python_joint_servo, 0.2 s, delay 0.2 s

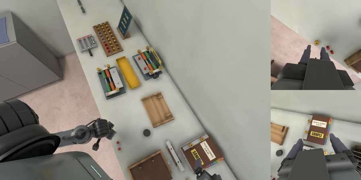R joints -34 -7 24 135 -43 -61 24, 331 -299 201, 57 0 -82, 0 -100 0, 94. L joints -44 25 -25 130 7 -81 34, 138 185 96, 0 0 -100, 10 -99 0, 36. Torso joints 595. Base. Head 42 69. Camera 202 38 902, 27 24 -93, 66 -75 0
right.servo_j([-0.585, -0.117, 0.412, 2.363, -0.759, -1.067, 0.427])
right.gripper.move(0.094)
left.servo_j([-0.761, 0.435, -0.437, 2.268, 0.114, -1.417, 0.595])
left.gripper.move(0.036)
torso.move(0.595)
base.move(0.000, 0.000, 0.000)
head.move(0.725, 1.200)

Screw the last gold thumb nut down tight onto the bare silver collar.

right.servo_j([-0.584, -0.117, 0.410, 2.363, -0.754, -1.068, 0.423])
left.servo_j([-0.739, 0.424, -0.476, 2.159, 0.152, -1.325, 0.657])
